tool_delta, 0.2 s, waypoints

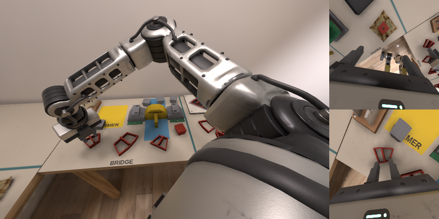R -294 364 249, -21 96 18, 64 0 77, 27. L -507 182 30, 0 100 0, 69 0 73, 110. Base. Head -46 42. Camera 425, 0 67 74, 100 0 0

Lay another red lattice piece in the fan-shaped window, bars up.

R497500526500499499500 L500500500 B499500500
